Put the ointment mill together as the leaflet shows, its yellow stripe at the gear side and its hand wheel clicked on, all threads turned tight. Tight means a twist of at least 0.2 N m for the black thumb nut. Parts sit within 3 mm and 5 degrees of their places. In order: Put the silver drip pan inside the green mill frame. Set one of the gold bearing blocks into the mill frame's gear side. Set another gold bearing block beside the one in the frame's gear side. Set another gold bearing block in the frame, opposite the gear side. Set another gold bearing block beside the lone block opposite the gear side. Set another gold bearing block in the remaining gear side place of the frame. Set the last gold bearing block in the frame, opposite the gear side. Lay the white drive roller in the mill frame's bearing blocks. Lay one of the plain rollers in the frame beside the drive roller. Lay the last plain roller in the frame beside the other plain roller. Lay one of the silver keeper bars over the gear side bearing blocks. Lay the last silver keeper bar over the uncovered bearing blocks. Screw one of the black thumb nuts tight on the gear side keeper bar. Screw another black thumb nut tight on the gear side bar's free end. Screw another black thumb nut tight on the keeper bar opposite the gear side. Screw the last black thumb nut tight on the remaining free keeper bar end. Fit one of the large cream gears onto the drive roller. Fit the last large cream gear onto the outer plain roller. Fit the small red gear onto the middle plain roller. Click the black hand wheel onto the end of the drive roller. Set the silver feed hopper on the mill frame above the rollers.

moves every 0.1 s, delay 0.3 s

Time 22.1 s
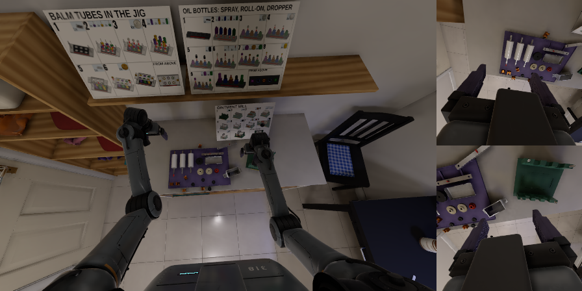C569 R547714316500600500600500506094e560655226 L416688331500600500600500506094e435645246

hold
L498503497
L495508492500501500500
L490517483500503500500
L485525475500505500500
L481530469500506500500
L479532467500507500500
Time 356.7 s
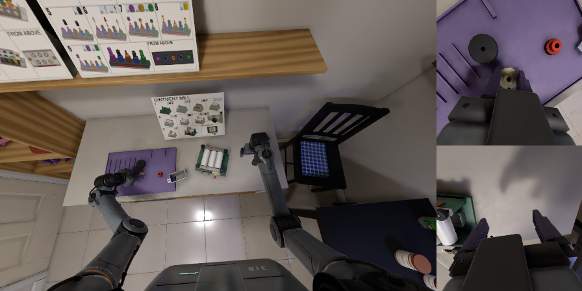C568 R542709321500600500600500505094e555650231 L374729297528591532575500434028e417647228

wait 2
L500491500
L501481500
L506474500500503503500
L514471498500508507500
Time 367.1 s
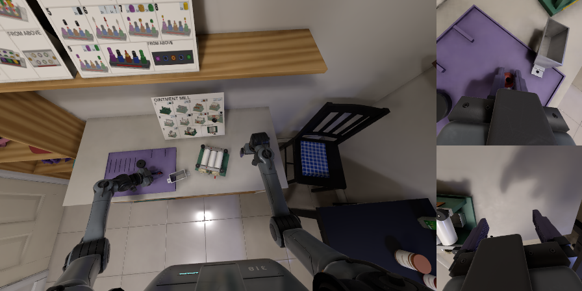C568 R542709321500600500600500505094e555650231 L405729298554576536555500417021e393640214

L500482500
L501470499499501501500
L504462499500503503500
L513468497502509508500
L524478494503516514500
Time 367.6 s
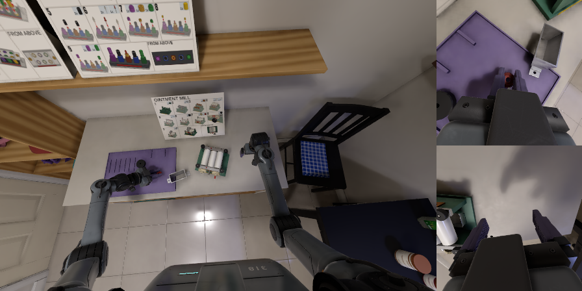C568 R542709321500600500600500505094e555650231 L405723298553577536555500417021e392640212

L533485492505522519500e502501489
L537487492508526522500e504502489
L539487492511527522500
L539487493513527521500
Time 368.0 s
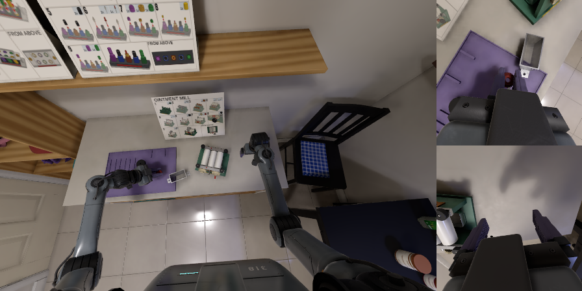C568 R542709321500600500600500505094e555649231 L413711297546584530539511409021e390639205

L539487494516526519500
L540488495518526517500
L541490495520527516500
L542493496521527514500
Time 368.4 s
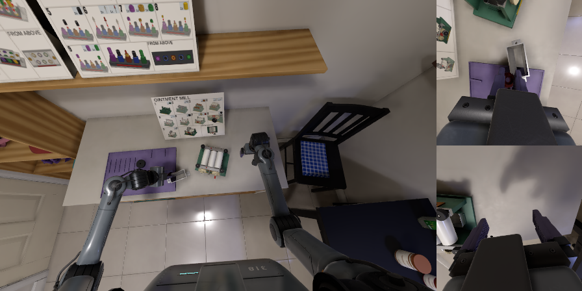C568 R542709321500600500600500505094e555649231 L429705293528591530492534406021e391639200

L542495496523526512500
L542497496524526510500
L543498495525527507500
L545498496526527505500
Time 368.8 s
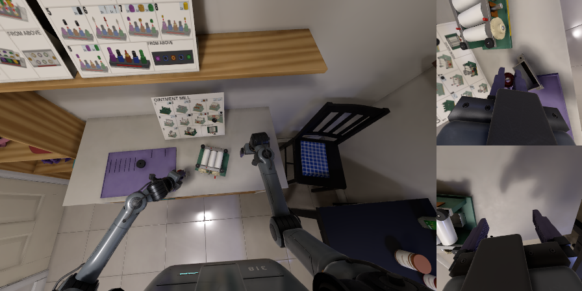C568 R542709321500600500600500505094e555649231 L448701291523585547448552432021e390637192

L544498496526526502500
L542498495524525500500
L532504495519520499500
L522512497513513498500
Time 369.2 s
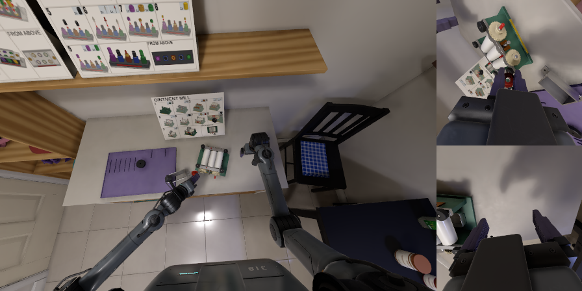C568 R542709321500600500600500505094e555649231 L468700288538567564424562480021e388635189

L512516499506507498500
L504516499
L499510500e506503499
L499504500500500500500
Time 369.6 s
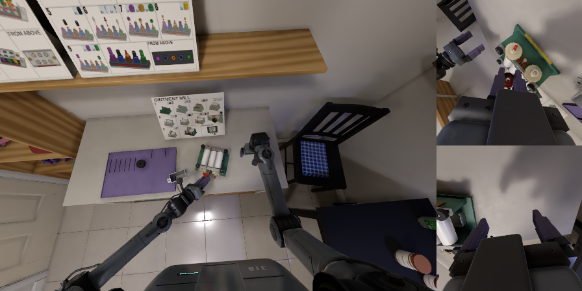C568 R542709321500600500600500505094e555649231 L480703286556550566425564516021e391637192

hold
L500500500
L500501500
L501507500
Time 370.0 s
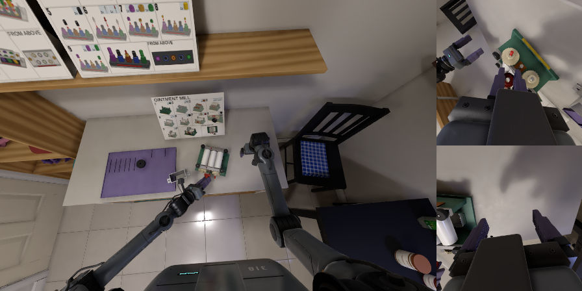C568 R542709321500600500600500505094e555649231 L480707286557549566426565517021e393639192

L501514501
L501521501
L501524501
L501520500
L501514500
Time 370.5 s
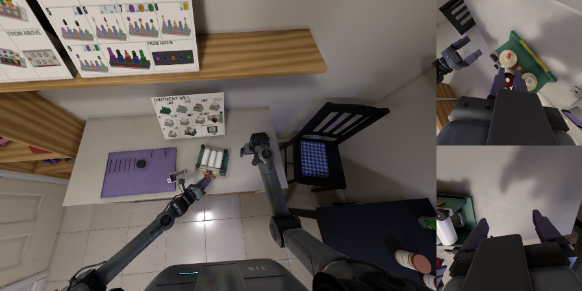C568 R542709321500600500600500505094e555649231 L481710286557549566426565517021e394639193

L501508502
L501504504
L501501505
L501500506
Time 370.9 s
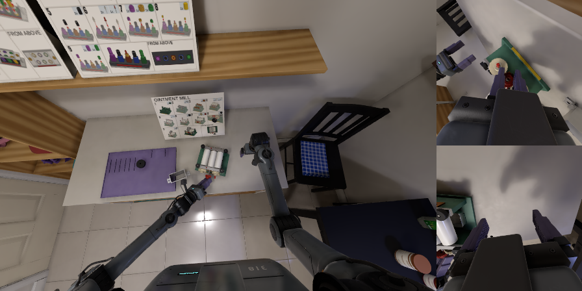C568 R542709321500600500600500505094e555650231 L481718287557549566425565517021e398642195

hold
hold
L500500500
hold
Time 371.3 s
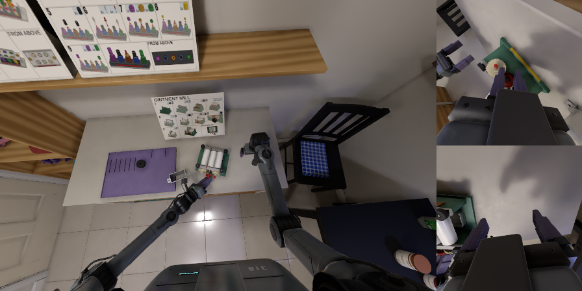C568 R542709321500600500600500505094e555650231 L482719289557549566426565517021e399643196

L500500501
L501500505
L502500508
L502500510
L502500509501500500510
L501500506501500500509
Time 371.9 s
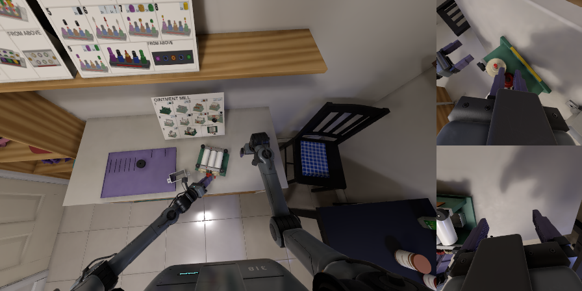C568 R542709321500600500600500505094e555649231 L482719290557549566425565517021e400643197

hold
hold
hold
hold
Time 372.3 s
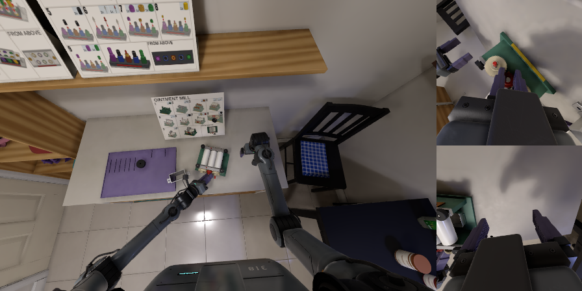C568 R542709321500600500600500505094e555650231 L483719294557548566425564517021e401644199

hold
hold
L496497494
L492491488
L491481488
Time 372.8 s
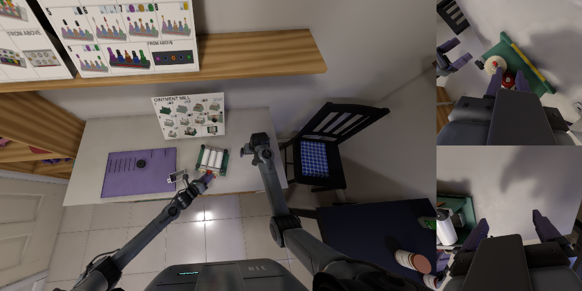C568 R542709321500600500600500505094e555650231 L483719294557549566425564517030e401644200

L493471492
L494466498499498501500
L490468502496495501538
L478479505491488501500
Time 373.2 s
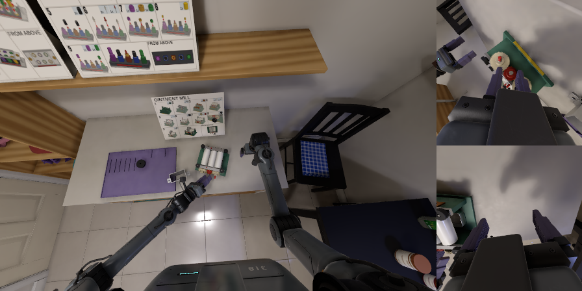C568 R542709321500600500600500505094e555649231 L480713289557549566425564517030e397641196

L464493508486481501500e496495487
L451500511481474499500
L442502512478468497500
L437503512477466495500
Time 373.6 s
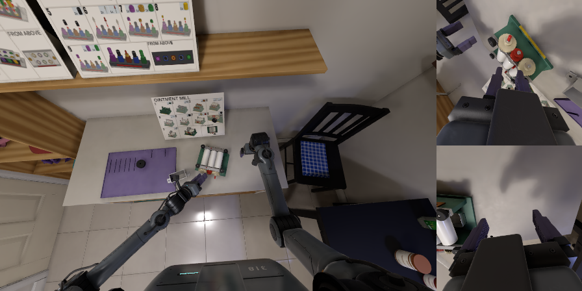C568 R542709321500600500600500505094e555650231 L472702290547556568423564501030e390637192

L438503511477466492500e501500502
L439503512478466489500e507505504
L441504511480466486500e513510509
L441506511482466483500
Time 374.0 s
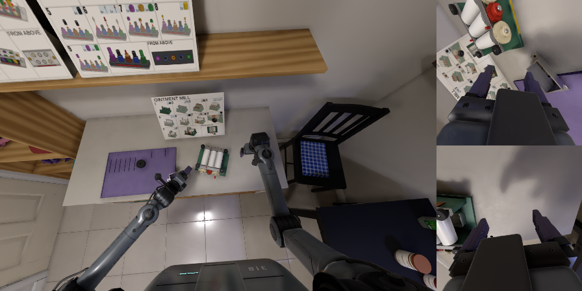C568 R542709321500600500600500505094e555649231 L447703296520577561440559446068e389635189

L442509510484466481500
L444511510486466479500
L446512511489466478500
L447511513492466477500e504505528
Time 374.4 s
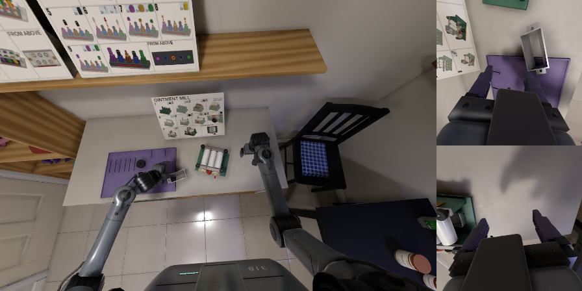C568 R542709321500600500600500505094e555650231 L420705301512589545490546412068e393639192

L446511514495467476500e500502528
L446510515499467476500e496499525
L446509515502467478500e494496523
L453509513503472481500e494496520
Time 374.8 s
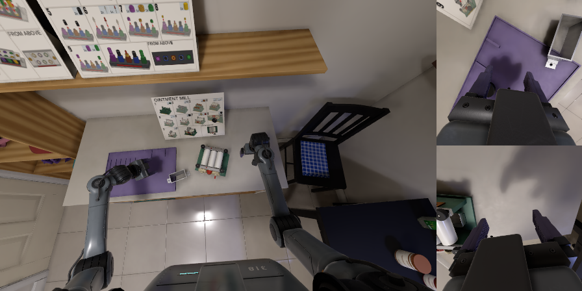C568 R542709321500600500600500505094e555650231 L396710306522589539549525417068e397642204

L463508511504478485500e495496517
L477510507503486491500
L489511502501494497500
L497508500500498500500
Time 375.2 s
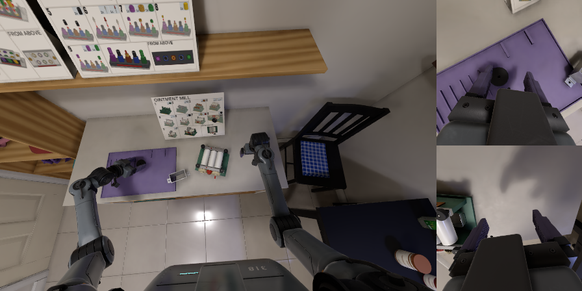C568 R542709321500600500600500505094e555649231 L375714313529579553585504448068e394641215

L499503500
hold
hold
L501505502
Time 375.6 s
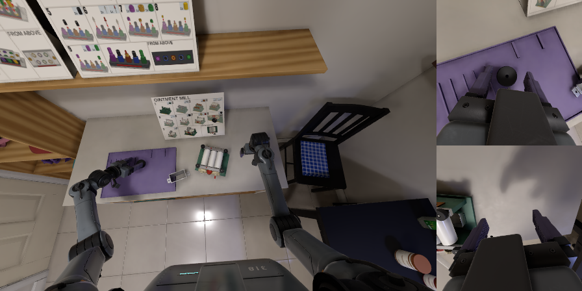C568 R542709321500600500600500505094e555650231 L370717314528577558590500456068e393640219

L502511503
L502515505
L502517505
L501516503
L500514501
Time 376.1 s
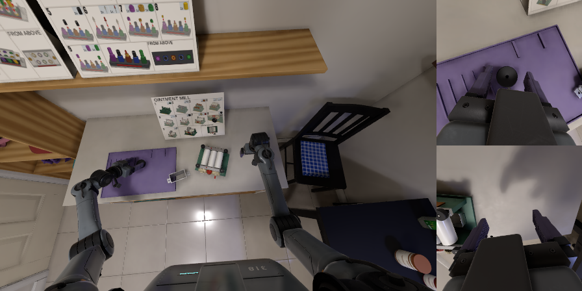C568 R542709321500600500600500505094e555649231 L371720315528577557590500456068e393640220

L500511500
L500509500
L500506500
hold
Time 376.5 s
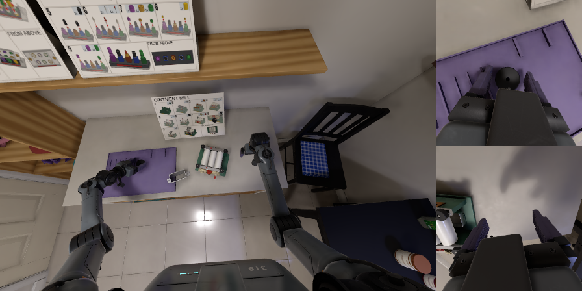C568 R542709321500600500600500505094e555650231 L371727316528577557590500456068e393638225

hold
L500500500500500500460
L500500500501500500460
L500500500501500500460
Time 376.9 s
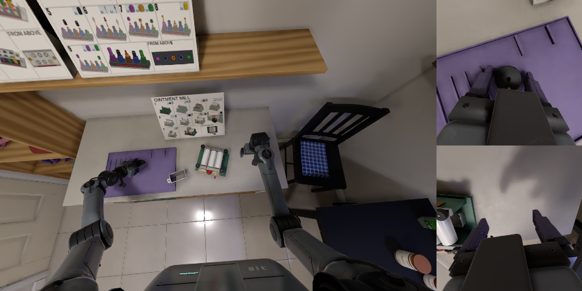C568 R542709321500600500600500505094e555650231 L371729316528577557590500456068e392638227

L500500499500500500460
L500500500499500500490
L500500500500500500490
L500500500500500500490
hold
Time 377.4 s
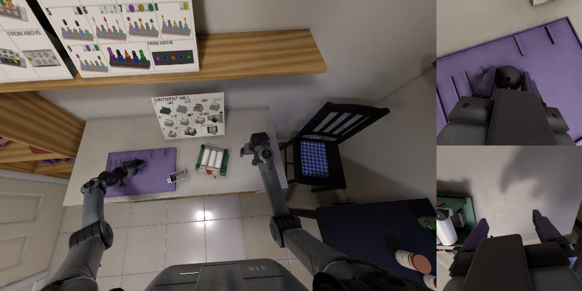C568 R542709321500600500600500505094e555650231 L371729316528577558590500456055e392638227

hold
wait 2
L501492500
L502483500500501500500
L507476498499504502500
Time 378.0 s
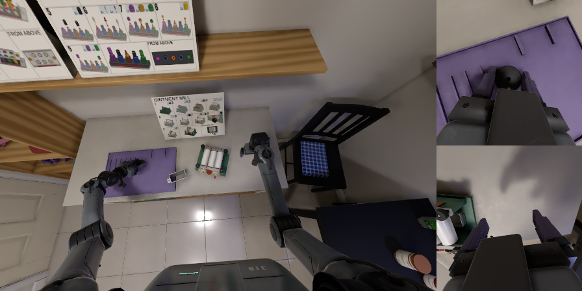C568 R542709321500600500600500505094e555650231 L371729316528577558590500456054e392638227

L515473495498508506500
L531477489497516511500
L544484484496524516500e510508475
L551487483497528519500e510507475
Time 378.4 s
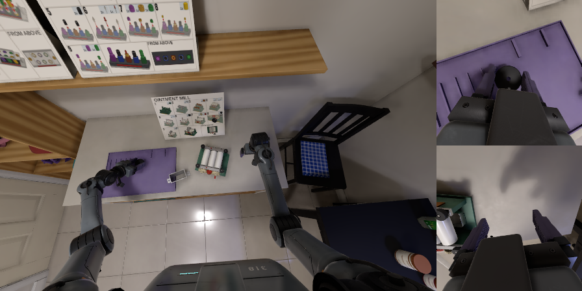C568 R542709321500600500600500505094e555649231 L372723316528578556589501454054e393639222

R500500501500499500460 L552486483499529520500e507504475
R495499502500495500460 L552485483501529520500
R488497505500490500460 L552485483503530520500
R478495510500481500500 L552485484506530520500
